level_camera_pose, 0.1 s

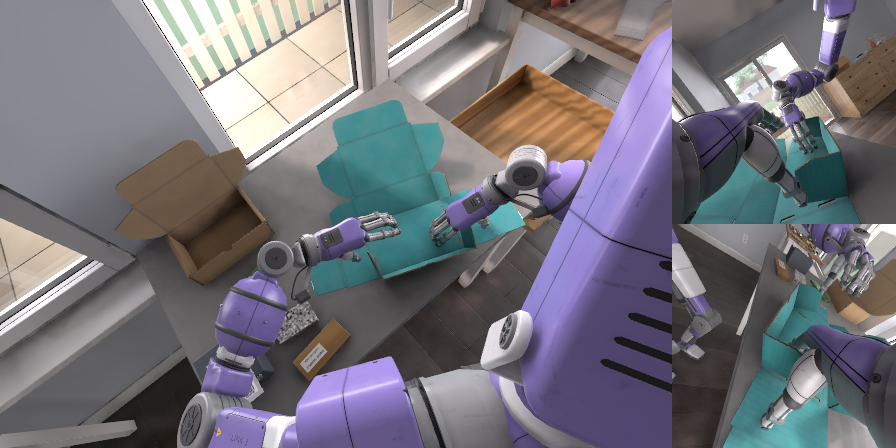R 192 776 341, 2 100 2, -96 3 -29, 96, tips 15 -12 123, 21 105 125, 4 107 125, -13 107 122. L -12 689 287, 56 80 23, -74 61 -29, 96, tips 15 12 123, 21 -106 124, 4 -106 125, -13 -107 122. Base. Camera 795, -13 89 44, 99 14 0
R548694335502600502404503471096t500500500i500500500m500500500r500500500 L497672322556580523426561471096t500500500i500500500m500500500r500500500 B500500500

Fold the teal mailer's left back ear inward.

R549697335508600502405508471096i500501499m499493503 L489673326550583525421556475096t500499500m500501500
